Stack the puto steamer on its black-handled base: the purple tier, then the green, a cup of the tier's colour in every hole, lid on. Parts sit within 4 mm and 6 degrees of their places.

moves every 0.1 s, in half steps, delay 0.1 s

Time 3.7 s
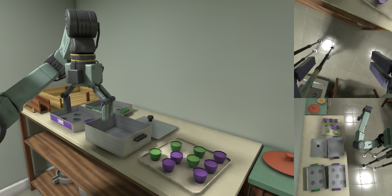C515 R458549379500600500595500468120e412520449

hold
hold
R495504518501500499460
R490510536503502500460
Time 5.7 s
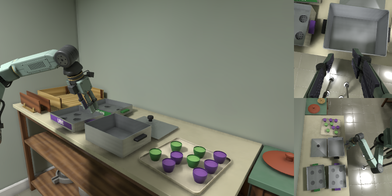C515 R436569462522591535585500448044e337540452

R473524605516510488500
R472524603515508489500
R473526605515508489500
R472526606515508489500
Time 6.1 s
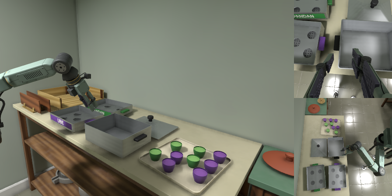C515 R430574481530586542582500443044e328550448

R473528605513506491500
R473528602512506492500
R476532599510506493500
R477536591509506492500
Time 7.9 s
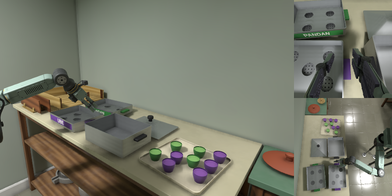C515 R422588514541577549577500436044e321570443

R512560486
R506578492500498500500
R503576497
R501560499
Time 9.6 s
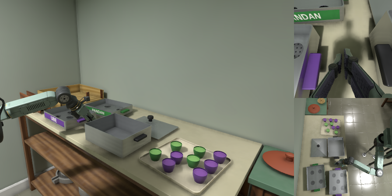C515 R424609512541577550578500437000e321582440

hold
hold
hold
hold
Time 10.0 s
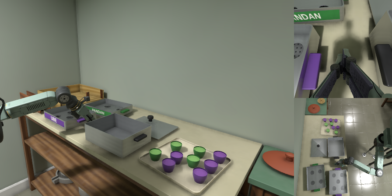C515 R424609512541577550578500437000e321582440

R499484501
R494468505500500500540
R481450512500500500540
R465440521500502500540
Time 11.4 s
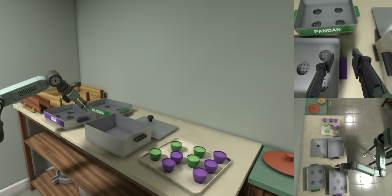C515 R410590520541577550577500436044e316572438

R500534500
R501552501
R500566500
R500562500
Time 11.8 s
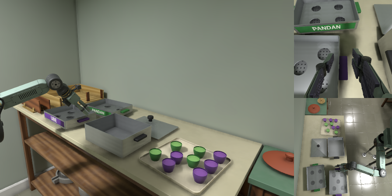C515 R410596520541577550577500436044e316575437

R500548500
R500536500
R500526500
R500516500
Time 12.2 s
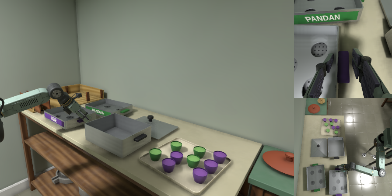C515 R410607520541577550577500436044e316582435

hold
hold
R499498499500500500460
R500500500500500500460
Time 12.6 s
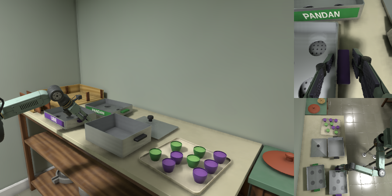C515 R410609520541577550577500436044e316583435

R500500500500500500460
R500500500500500500460
hold
hold
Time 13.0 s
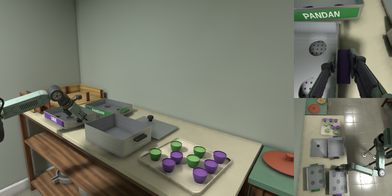C515 R410609520541577550577500436028e316583435

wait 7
R499498501
hold
hold
hold
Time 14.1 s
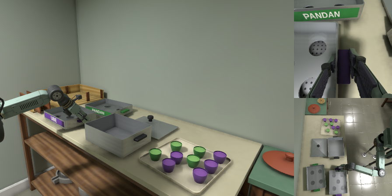C515 R410609520541577550577500436028e316583435

R499484499
R500466497
R506442495
R515426489
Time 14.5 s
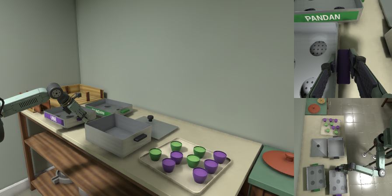C515 R410605520542577549577498437028e316581435

R534418475
R553418460
R569432448504500504500
R578448440
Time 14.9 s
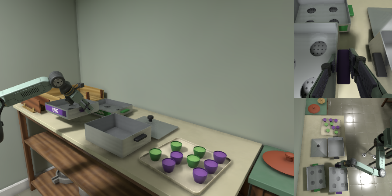C515 R418589514541577549578498437028e318572440

R583462436503500503500
R584470438503500503500
R587472435
R584474435
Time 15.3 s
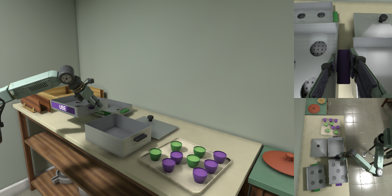C515 R435581501540577550579499438028e326564448

R586476434504502504500
R584478438504500504500
R580484439
R568492447
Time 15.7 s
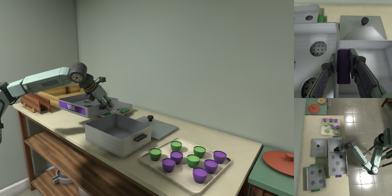C515 R453577488539577551579501439028e340556456

R546504464
R525514480
R509512492
R503504497504500504500
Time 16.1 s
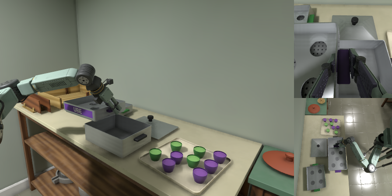C515 R462579481539577551579500438028e350554460

R500498500504500504500
hold
hold
R509498492503500506500
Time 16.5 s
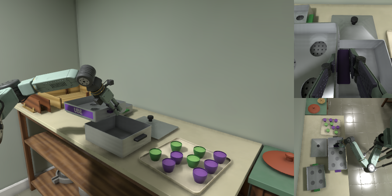C515 R462579481539577551579501438028e351554460

R524498481
R544498466
R560498454504502504500
R574498442505502506500
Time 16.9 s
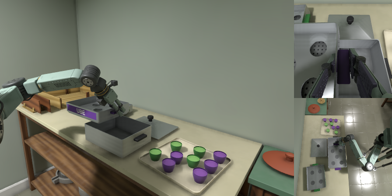C515 R468579476538577551579502439028e357552462

R584496435505502506500
R586498434
R584498435
R577506442503502503500
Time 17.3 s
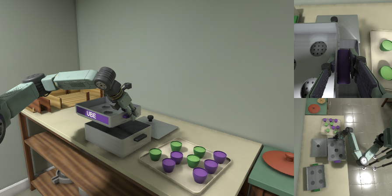C515 R485579463536577552579504439028e377546464

R560516454
R537526469
R515530487
R503528497
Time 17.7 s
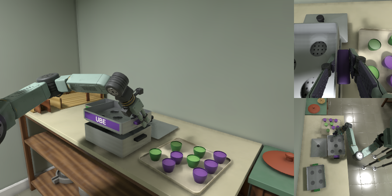C515 R497583455537577552578505438028e393546463

R497522500
R497518500
R497516500
R500510500
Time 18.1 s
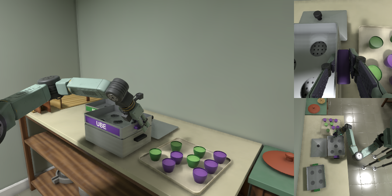C515 R497588455537577552578504438028e393548463

R500502500
hold
hold
R500498500
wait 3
R500500500500500500514
hold
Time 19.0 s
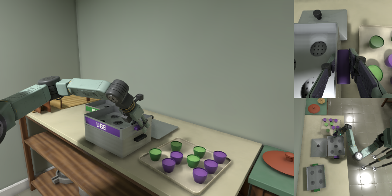C515 R497589455537577552578505438028e394549463

hold
hold
hold
hold
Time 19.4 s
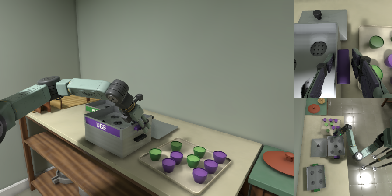C515 R497589455537577552578504438042e393549463

hold
hold
R500482500
R503460497
R519438488500502500500
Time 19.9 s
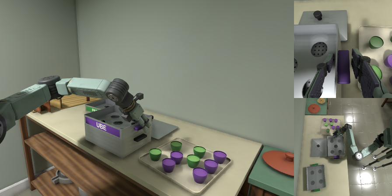C515 R497586455537577552578505438042e394548463

R540430475500506500500
R567452458500512500500
R588482445499518499522
R598514441499522499500
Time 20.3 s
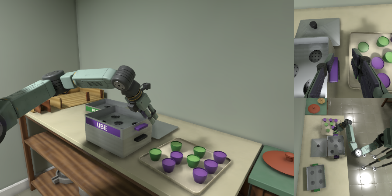C515 R507575449540577550574504433042e401542461

R598530441500524497500
R597538440499528496500
R595540438499530496500
R594540443499528496500
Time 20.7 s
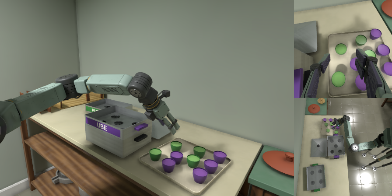C515 R527581436549577541561503421064e417545456

R592542441499528496500
R595542441499528496500
R594540443499526496500
R591540442499524496500
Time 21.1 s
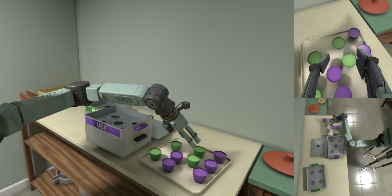C515 R549590423558576529543501410064e433552447

R585538445500520497500
R567530458500514497500
R548522470499508499500
R523510487
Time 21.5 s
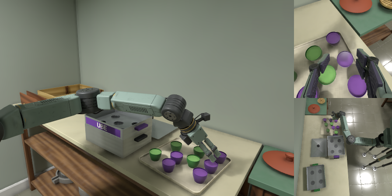C515 R563596414561576522534500406064e444556439

hold
hold
R499502501
hold
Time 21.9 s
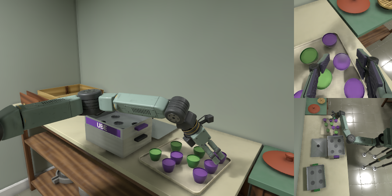C515 R564596413562576522534500406064e445556438

hold
R500502500
hold
R501502501
hold
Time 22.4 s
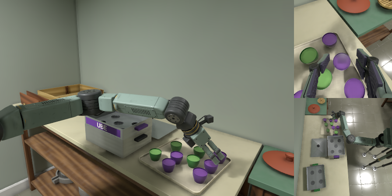C515 R564597413562576522534500406064e444557438

hold
hold
R497510503
R497522506
R497536506
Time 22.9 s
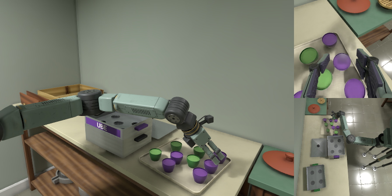C515 R564598414562576522534500406064e444557438

R499542501
R500536500501502499500
R500526500
R500516500
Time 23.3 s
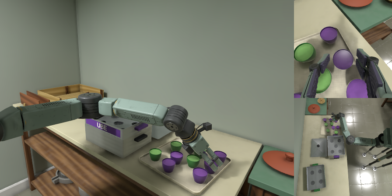C515 R564605414562575522533500406064e444561439

R500506500
hold
R500498500500500500485
hold
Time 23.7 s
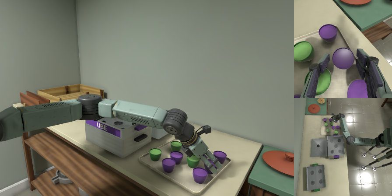C515 R564607414562575522533500406064e444562439

hold
hold
hold
hold
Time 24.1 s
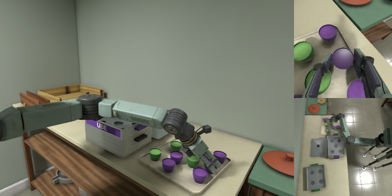C515 R564607414562575522533500406052e444562439

hold
R500500500500500500496
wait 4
R500482500
R496460504
R479434513500498500500
R460424525500496500500
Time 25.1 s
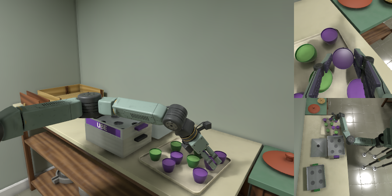C515 R563602415562575522533500406052e443560439

R439426536499496501500
R424438547499494501500
R414448554500492500500
R409458555501492501500
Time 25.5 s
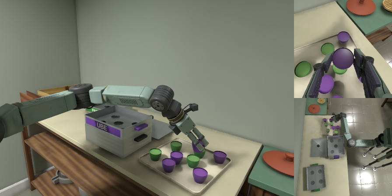C515 R549587423562575524537499407052e434553447

R408464556501490501500
R405464559499490501500
R406466557499490501500
R408466559500488503500
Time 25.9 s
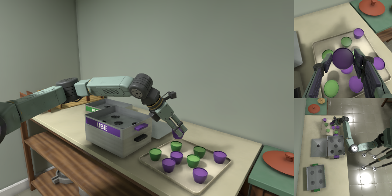C515 R530579434560575528542500409052e416549457

R406466557501488501500
R405466559500488500500
R406466557500488500500
R406466557499488501500
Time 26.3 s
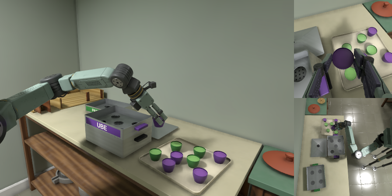C515 R511572446558575533550500413052e398546462

R406466557499490501500
R405466559499490501500
R408466559501490501500
R406466560501490501500
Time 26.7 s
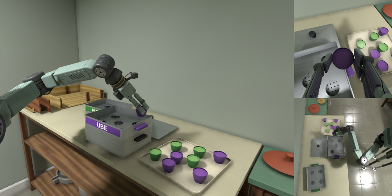C515 R489564459554575537556500417052e374545464

R403472560500490500500
R405484559499490501500
R415510552499492501500
R428536543500494500500
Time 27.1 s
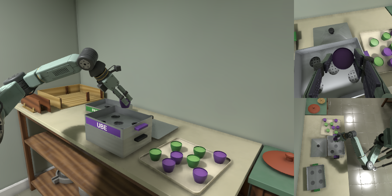C515 R472561470552576540561500421052e359546462

R459550526500496500500
R482546510501496501500
R500528500
hold
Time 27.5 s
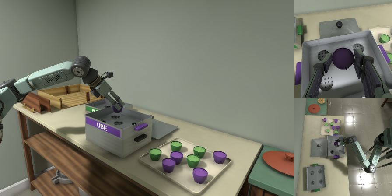C515 R464570474551576542563500423052e349553459

R500500500
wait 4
R500498500
hold
hold
hold
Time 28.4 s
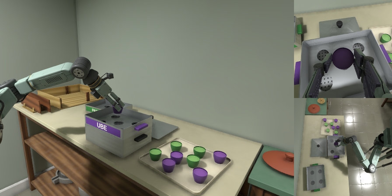C515 R464570474550576542564500423052e349554459

R504514499
R506530497
R506548497
R501558499
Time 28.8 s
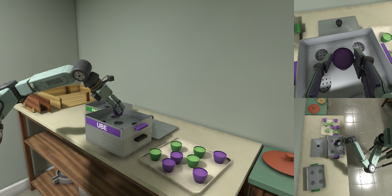C515 R465574474550576542564500423052e349555460

R500552500
R500542500
R499532499
R500526497500500500512
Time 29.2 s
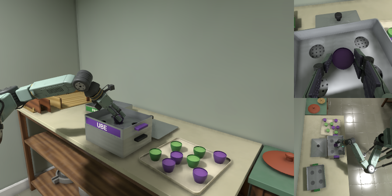C515 R465584474550576542564500423052e348561459

R500514500
hold
R500500500
hold
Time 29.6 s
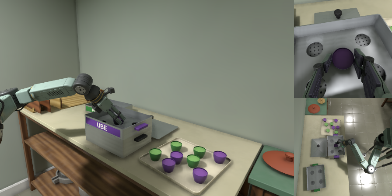C515 R465587474551575542564500423057e348563459

hold
hold
hold
R500480500
R503458500
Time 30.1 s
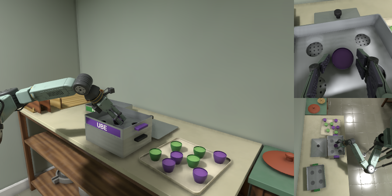C515 R465587474551575542564500423064e348563459

R519434494
R538426485500502500500
R566440475
R591462467500504500500
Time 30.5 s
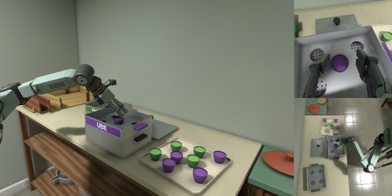C515 R469575472551575542563500423064e353556461

R604490460500504500500
R610506458500504500500
R608516459500504500500
R606518459501504499500
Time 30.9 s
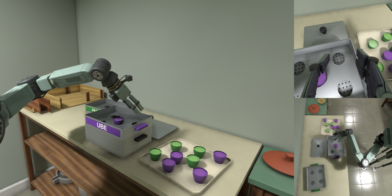C515 R490571465551576540561500421064e374548464

R606520459500506497500
R608520459500506497500
R607520460501506499500
R608520459501506499500
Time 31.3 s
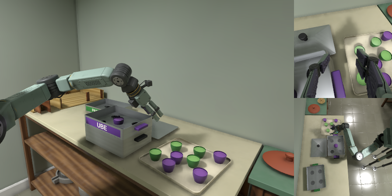C515 R511575457553576538559500419064e396548463

R606520459500506500500
R607522460499506499500
R607522460500506497500
R605522462501506499500
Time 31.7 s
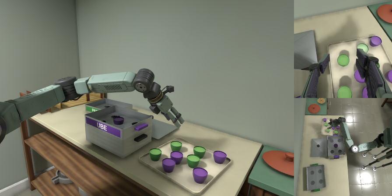C515 R534579448554576536555500417064e417548456

R607520460501506499500
R607520460501506499500
R607524460501506499500
R604530460
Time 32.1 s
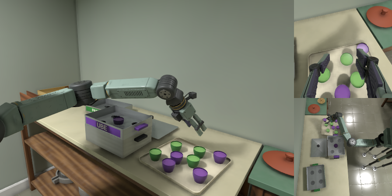C515 R556583440555576534552500415064e436550445

R595542465501504499500
R584552470
R550554484500502497500
R522548494500502497500
